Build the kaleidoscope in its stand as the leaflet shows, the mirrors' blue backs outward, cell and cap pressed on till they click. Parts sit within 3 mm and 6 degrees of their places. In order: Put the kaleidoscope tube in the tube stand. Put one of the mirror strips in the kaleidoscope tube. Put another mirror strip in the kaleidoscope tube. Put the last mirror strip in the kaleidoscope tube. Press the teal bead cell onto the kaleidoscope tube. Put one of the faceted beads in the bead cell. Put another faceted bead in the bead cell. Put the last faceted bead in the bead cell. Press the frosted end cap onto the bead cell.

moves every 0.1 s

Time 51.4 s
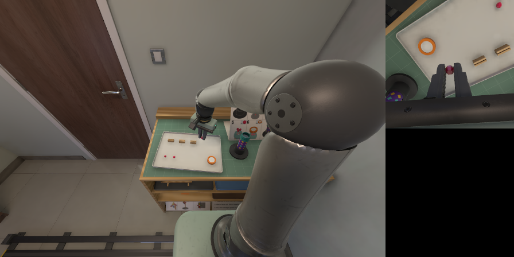C546 R513630357500600500413500550012e534527281

R552487506
R552490506
R552493506
R553496506
R554499506
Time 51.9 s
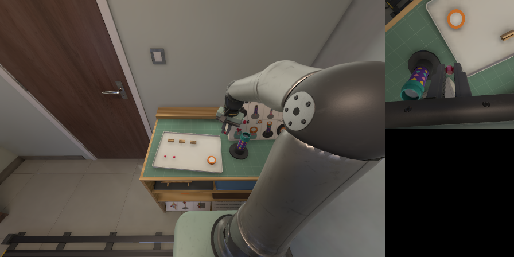C546 R542625360499600500413500550012e538527279

R554501506
R552504506
R549508506
R536513505
R520516502
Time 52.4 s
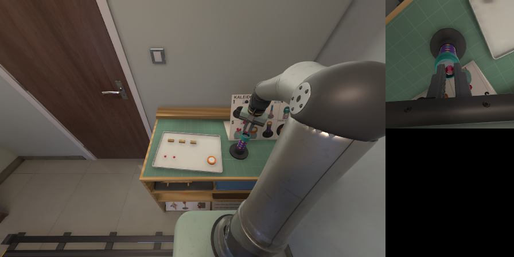C546 R568629363499600499413500550012e545529286

R508510501
R502503500
R500500500
hold
R500501500
R500506500
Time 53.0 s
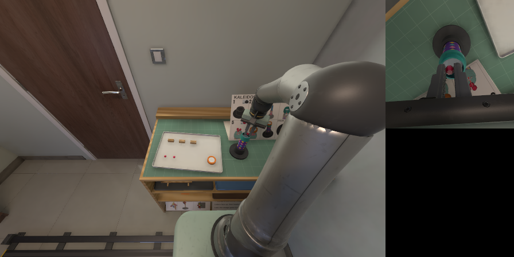C546 R570631363500600500413500550012e546530288

R500511501
R500511501
R500508500500500500510
R500504499500500500508
hold
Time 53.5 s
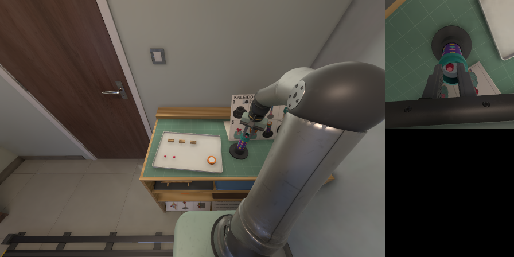C546 R570636363500600499413500550020e547530290

hold
hold
hold
R492492500
R482484499500500500510
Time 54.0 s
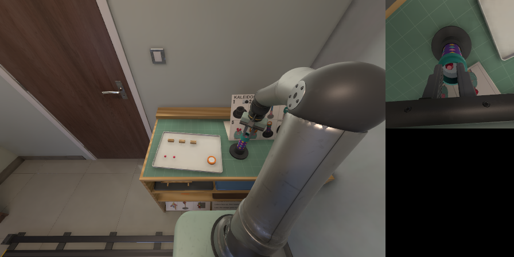C546 R569635363500600499413500550020e546530289

R466484497
R453490496
R447495495
R445498495
R445500495
